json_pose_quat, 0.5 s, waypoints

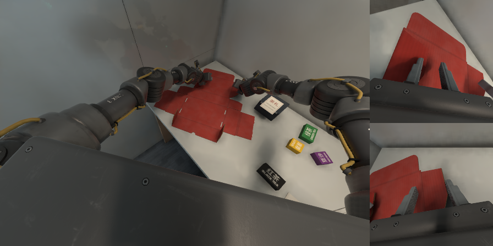R 792 -184 43, 76 0 -66, -15 -97 -19, 61. L 827 25 33, 71 -38 -60, -14 -91 40, 36. Base. Camera 113 15 606, 50 12 -86, 23 -97 0
{"right": {"position": [0.792, -0.184, 0.043], "rotation": [0.052, -0.903, 0.110, -0.412], "gripper": 0.061}, "left": {"position": [0.827, 0.025, 0.033], "rotation": [0.217, 0.893, 0.016, 0.393], "gripper": 0.036}, "base": [0.000, 0.000, 0.000]}

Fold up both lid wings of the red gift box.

{"right": {"position": [0.800, -0.135, 0.074], "rotation": [0.087, -0.900, 0.121, -0.410], "gripper": 0.054}, "left": {"position": [0.825, 0.024, 0.024], "rotation": [0.219, 0.897, 0.018, 0.383]}, "base": [0.000, 0.000, 0.001]}
